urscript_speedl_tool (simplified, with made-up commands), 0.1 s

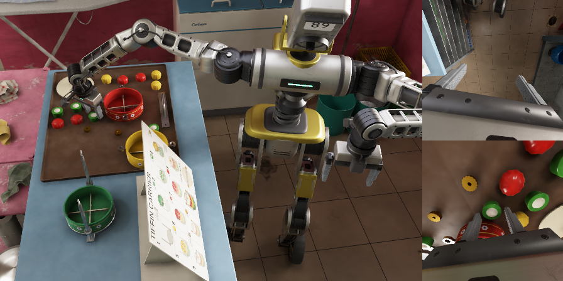R -418 1153 1227, 9 99 14, -85 0 53, 51. L 396 924 741, 0 100 0, 99 0 -11, 110. Base. Camera 1189, 2 73 69, 100 -3 0

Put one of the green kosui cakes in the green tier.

right: speedl(in_tool([0.003, -0.001, 0.025, 0.00, 0.00, -0.04]), a=5)
right: rq_move(139)
left: speedl(in_tool([0.000, 0.000, 0.000, 0.00, 0.00, 0.00]), a=5)
left: rq_move(0)
set_base([0.000, 0.000, 0.00])
